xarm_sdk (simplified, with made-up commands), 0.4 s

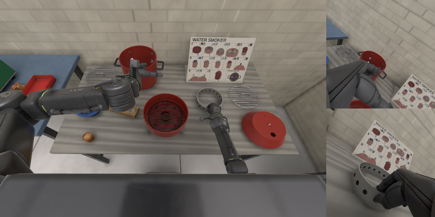R 547 -290 36, 43 2 -90, 86 -31 40, 0, tips 11 33 104, 20 42 105, 5 44 104, -8 34 50, -18 33 45. L 497 44 406, 56 -74 -37, -72 -66 22, 81, tips 13 10 103, 18 -89 104, 3 -89 105, -11 -90 102, -24 -88 86. Base. Head 0 59. Camera 121 0 754, 51 0 -86, 0 -100 0
right.set_servo_cartesian([546.8, -289.7, 36.2, 156.1, -9.0, 73.9])
right.set_gripper_position(0)
right.move_thumb(11.5, 33.1, 103.8)
right.move_index(20.0, 42.5, 105.5)
right.move_middle(5.0, 44.1, 104.3)
right.move_ring(-7.9, 34.1, 49.9)
right.move_little(-17.6, 33.3, 44.6)
left.set_servo_cartesian([497.2, 43.6, 406.4, 149.9, -64.5, -20.2])
left.set_gripper_position(850)
left.move_thumb(12.6, 10.3, 103.3)
left.move_index(17.8, -89.0, 104.3)
left.move_middle(3.3, -89.5, 105.3)
left.move_ring(-10.6, -90.1, 102.1)
left.move_little(-23.7, -87.9, 85.7)
base.move(0.0, 0.0, 0.0)
head.move(0.1, 59.0)

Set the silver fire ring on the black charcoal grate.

right.set_servo_cartesian([549.7, -281.5, 94.8, 156.2, -8.9, 77.4])
right.move_thumb(20.6, 76.4, 70.2)
right.move_index(12.6, 19.0, 91.4)
right.move_middle(3.6, 23.6, 89.0)
right.move_ring(-8.9, 35.1, 47.2)
right.move_little(-17.7, 34.2, 43.0)
left.set_servo_cartesian([497.0, 43.7, 406.5, 149.9, -64.5, -20.2])
head.move(-0.1, 59.1)
